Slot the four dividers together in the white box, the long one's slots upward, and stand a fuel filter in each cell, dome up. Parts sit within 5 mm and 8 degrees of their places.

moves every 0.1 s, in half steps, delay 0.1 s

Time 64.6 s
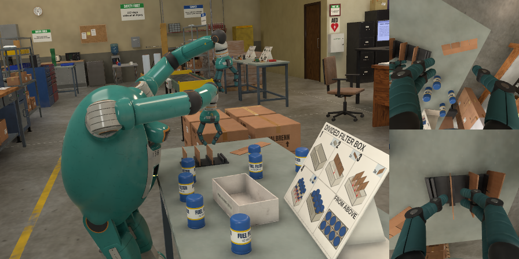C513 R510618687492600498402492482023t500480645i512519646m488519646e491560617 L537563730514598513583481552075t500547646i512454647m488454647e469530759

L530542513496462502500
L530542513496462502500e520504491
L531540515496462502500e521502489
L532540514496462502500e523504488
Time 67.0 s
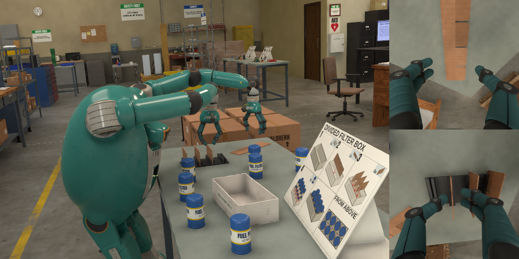C513 R510618687492600498402492482023t500480645i512519646m488519646e491561617 L567623745500600500435500576081t500550646i512452647m488452647e494551748

L501520502
L500510500499500498500
L500504500
hold
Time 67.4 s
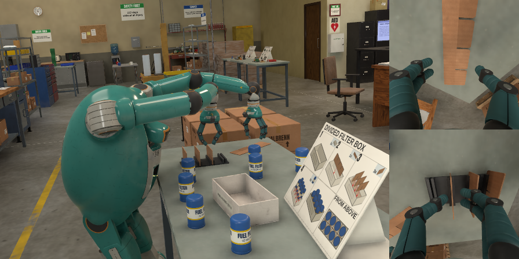C513 R510618687492600498402492482023t500480645i512519646m488519646e491561617 L568629745501600500433500574081t500550646i512452647m488452647e494554748

hold
hold
L496514502
L494528502501500502500
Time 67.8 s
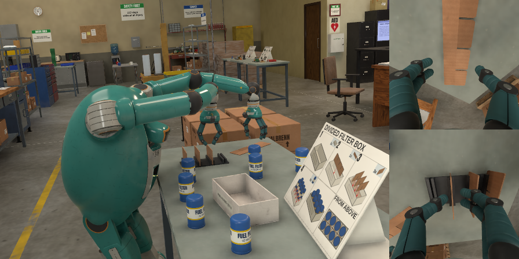C513 R510618687492600498402492482023t500480645i512519646m488519646e491561617 L568629745501600500433501574081t500550646i512452647m488452647e494554748

L493538505
L495538504e505512496
L496534502e505510496
L498528501500500500500
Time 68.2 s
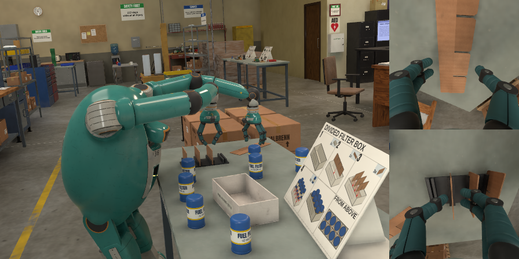C513 R510618687492600498402492482023t500480645i512519646m488519646e491561617 L566637746500600500433500574081t500550646i512452647m488452647e495556747

L496526502
L500516500
L500512500
L500510500
